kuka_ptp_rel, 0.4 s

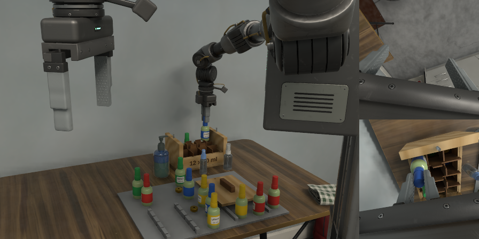R joints 69 67 -103 42 -61 18 34, 394 -746 929, 0 0 -100, -60 80 0, 19. L joints -8 135 11 125 -60 35 142, 367 445 1300, 0 0 -100, 0 100 0, 110. Torso joints 895. Base. Camera 127 914 1441, 22 -93 -29, -97 -23 0

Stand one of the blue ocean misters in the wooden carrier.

R: PTP_REL {A1 -5.68, A2 -5.75, A3 -4.85, A4 -8.42, A5 7.63, A6 7.36, A7 2.45}
R: GRIP(12.8)
L: PTP_REL {A1 0.38, A2 0.08, A3 -0.05, A4 -0.08, A5 -0.18, A6 0.34, A7 -0.18}
SET_torso({t1 -2.2})
